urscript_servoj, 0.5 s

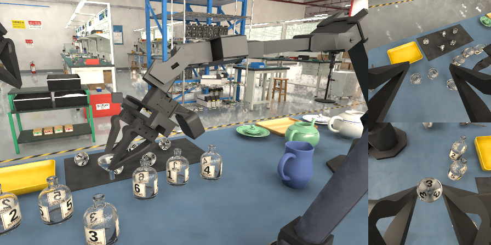R joints 71 37 59 13 47 161, 245 152 142, 5 62 -78, 99 -10 -2, 36. L joints 25 -29 120 16 49 162, 349 289 261, 49 -46 -74, -62 -78 7, 66. Camera -109 265 318, 78 -55 -30, -58 -82 1
servoj([1.2318, 0.6409, 1.0331, 0.2201, 0.8240, 2.8145]) # right
rq_move(115) # right
servoj([0.4363, -0.5015, 2.0977, 0.2782, 0.8518, 2.8192]) # left
rq_move(0) # left

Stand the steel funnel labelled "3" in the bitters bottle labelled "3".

servoj([1.2339, 0.7521, 0.8641, 0.2130, 0.8951, 2.8374]) # right
rq_move(154) # right
